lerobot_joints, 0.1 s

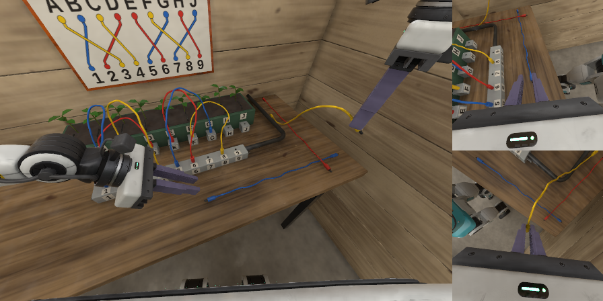R joints 127 58 -101 101 -64 108 0, 401 -304 263, -5 1 -100, 70 -71 -4, 11. L joints 101 68 -111 136 -87 35 -12, 355 77 98, 18 -69 -70, -97 -25 0, 23. Torso joints 316. Base. Camera 149 -4 463, 67 -3 -74, -5 -100 0
{"right_j1.pos": 127.4, "right_j2.pos": 57.9, "right_j3.pos": -101.0, "right_j4.pos": 100.6, "right_j5.pos": -63.9, "right_j6.pos": 108.2, "right_j7.pos": 0.3, "right_grip.pos": 9, "left_j1.pos": 100.6, "left_j2.pos": 67.7, "left_j3.pos": -111.3, "left_j4.pos": 136.4, "left_j5.pos": -86.7, "left_j6.pos": 34.6, "left_j7.pos": -12.4, "left_grip.pos": 18, "t1.pos": 316.2, "forward.pos": 0.0, "left.pos": 0.0, "turn_left.pos": 0.0}

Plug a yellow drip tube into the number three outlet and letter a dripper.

{"right_j1.pos": 130.9, "right_j2.pos": 58.2, "right_j3.pos": -96.9, "right_j4.pos": 99.6, "right_j5.pos": -59.6, "right_j6.pos": 108.8, "right_j7.pos": -3.9, "right_grip.pos": 0, "left_j1.pos": 100.7, "left_j2.pos": 67.7, "left_j3.pos": -111.3, "left_j4.pos": 136.5, "left_j5.pos": -86.7, "left_j6.pos": 34.6, "left_j7.pos": -12.3, "left_grip.pos": 18, "t1.pos": 316.2, "forward.pos": 0.0, "left.pos": 0.1, "turn_left.pos": 0.0}
